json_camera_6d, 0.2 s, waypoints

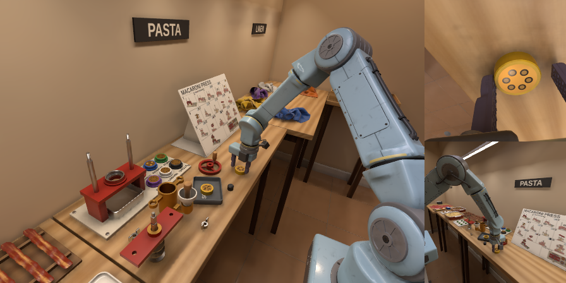R 129 109 870, -7 87 48, -76 -36 54, 53. Base. Camera 528, 7 -87 -48
{"arm": {"position": [0.129, 0.109, 0.870], "rotation": [-0.648, 0.329, -0.687, -0.759, -0.357, 0.545], "gripper": 0.053}, "base": [0.000, 0.000, 0.000]}

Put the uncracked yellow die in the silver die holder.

{"arm": {"position": [0.129, 0.108, 0.870], "rotation": [-0.648, 0.328, -0.687, -0.759, -0.357, 0.545], "gripper": 0.005}, "base": [0.000, 0.000, 0.000]}
